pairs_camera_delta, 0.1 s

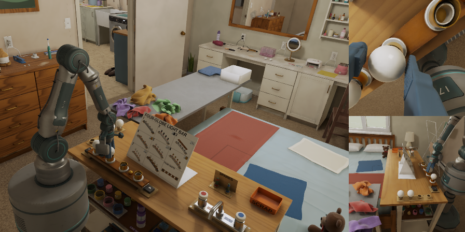R -371 224 1584, -8 88 47, -5 47 -88, 65. Base. Camera 1863, 7 -88 -46

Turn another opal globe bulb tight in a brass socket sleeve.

position x=+13 y=-1 z=+4 rotation rx=+2.1 ry=-24.3 rz=-13.2
